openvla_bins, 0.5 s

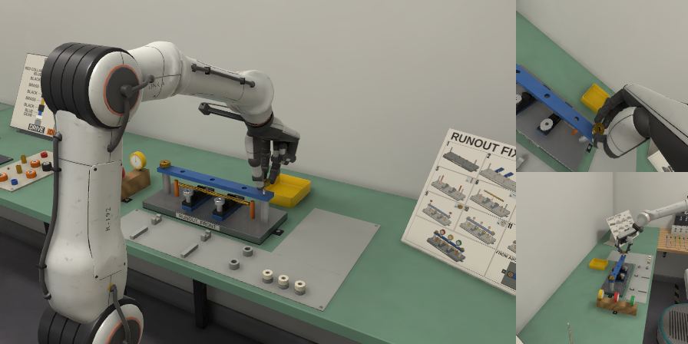R 15 16 1219, 0 90 43, 42 -39 82, 22, tips 21 44 176, 33 87 178, 8 86 177, -14 60 80, -31 59 72. Base. Camera 651, 0 -91 -42

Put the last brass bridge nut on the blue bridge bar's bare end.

129 131 129 126 130 125 12 128 128 128 128 128 128 128 128 128 128 128 128 128 128 128 128 128 128
